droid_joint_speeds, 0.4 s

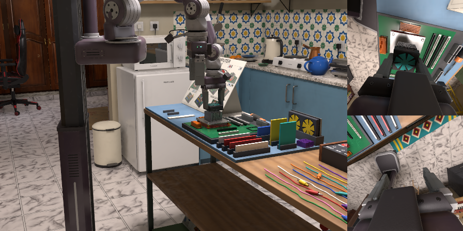R joints 40 -1 53 101 0 27 -40, 291 -379 295, 0 0 -100, 0 -100 0, 94. L joints -27 53 33 73 0 21 133, 432 -1 123, 0 0 -100, 96 26 0, 62. Torso joints 914. Base. Camera 40 -1748 512, 12 96 -24, 99 -13 -1

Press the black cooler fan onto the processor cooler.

[0.00, 0.00, 0.00, 0.00, 0.00, 0.00, 0.00, 0.00, 0.01, 0.00, 0.00, 0.00, 0.00, 0.00, -0.01, 0.45, 0.000, 0.000, 0.000, 0.000]
